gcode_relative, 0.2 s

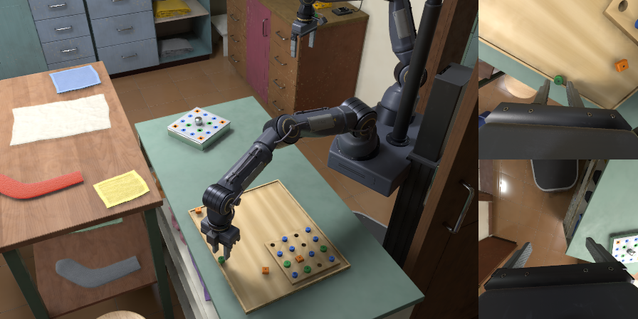R 446 -1 309, 0 0 -100, 0 100 0, 110. L 113 830 57, 0 -1 -100, -99 -10 0, 33. Base. Camera -536 1451 1157, 52 -57 -64, -74 -67 -1

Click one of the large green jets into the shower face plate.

T2 G91 G1 X0.3 Y0.2 Z-1.6
